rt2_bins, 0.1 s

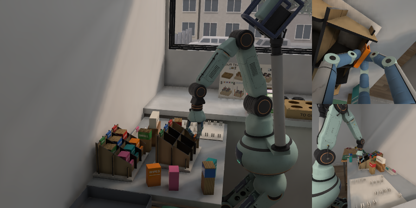R 310 126 98, -2 1 -100, -97 26 2, 3, tips 0 -15 146, 4 5 145, -7 5 144. Base. Camera 452 1712 750, 4 -96 -29, -100 -5 1

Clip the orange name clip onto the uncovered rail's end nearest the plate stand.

0 128 130 125 130 130 128 225 128 128 128 128 128 128 128 128 128 128 128 128
